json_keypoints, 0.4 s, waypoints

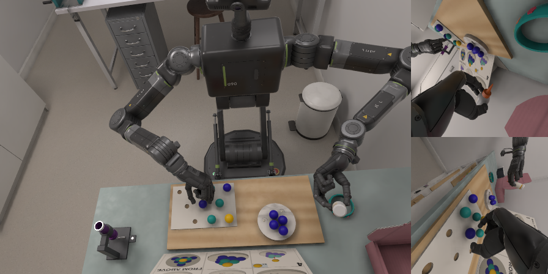R 507 -164 57, 56 -1 -83, 2 100 0, 24, tips 15 20 124, 15 75 125, 6 43 74, -10 40 66, -21 39 60. L 568 231 163, 99 3 10, -7 90 42, 27, tips 15 -24 124, 23 -66 126, 7 -66 125, -10 -42 59, -21 -41 54. Base. Camera 845 -33 930, -56 -12 -82, -2 99 -13
{"right": {"points": [439.8, -162.5, 155.9, 507.0, -186.4, 56.8, 508.0, -141.9, 56.8], "thumb": [14.9, 19.5, 124.1], "index": [15.3, 74.5, 125.5], "middle": [6.4, 43.4, 74.3], "ring": [-10.1, 40.3, 66.1], "little": [-21.0, 39.5, 59.6]}, "left": {"points": [449.0, 227.2, 151.4, 566.7, 252.4, 173.1, 570.1, 210.1, 153.5], "thumb": [15.0, -24.1, 124.4], "index": [23.3, -66.1, 125.8], "middle": [6.6, -65.7, 125.0], "ring": [-9.8, -41.7, 59.1], "little": [-21.4, -40.9, 53.6]}, "base": [0.0, 0.0, 0.000]}

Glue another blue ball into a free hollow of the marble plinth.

{"right": {"points": [439.1, -162.4, 133.5, 506.5, -186.3, 34.5, 507.5, -141.8, 34.5], "thumb": [15.7, 18.9, 124.1], "index": [15.3, 74.7, 125.5], "middle": [6.7, 43.2, 73.6], "ring": [-10.2, 40.1, 65.6], "little": [-21.0, 39.9, 59.0]}, "left": {"points": [448.9, 227.1, 151.4, 567.0, 245.7, 170.2, 569.4, 216.5, 156.6], "thumb": [16.4, -30.1, 123.4], "index": [22.5, -61.0, 124.7], "middle": [6.6, -65.0, 125.5], "ring": [-9.9, -41.9, 58.8], "little": [-21.0, -40.1, 54.1]}}
